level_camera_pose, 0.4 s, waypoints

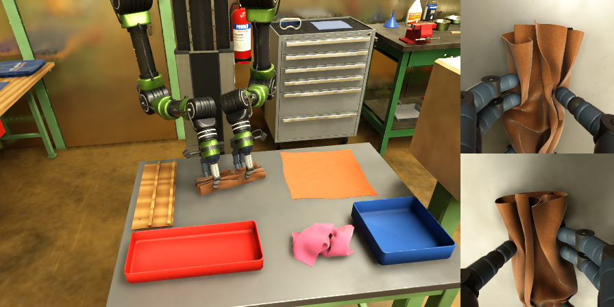R -85 680 903, 0 100 0, -34 0 94, 45, tips 0 -31 145, 12 30 146, -12 33 147. L 20 679 947, 0 100 1, 35 1 -94, 39, tips 0 29 145, 12 -29 147, -12 -26 147. Base. Camera 1560, -2 54 84, 100 4 0
R479670476500600500466500594045t500500500i500500500m500500500 L505670487500600501535501406039t500500500i500500500m500500500 B500500500

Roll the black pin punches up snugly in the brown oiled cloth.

R479667476501600500466500594060t500492500i500508500m500505500 L505667487500600500535500406054t500508500i500494500m500491500
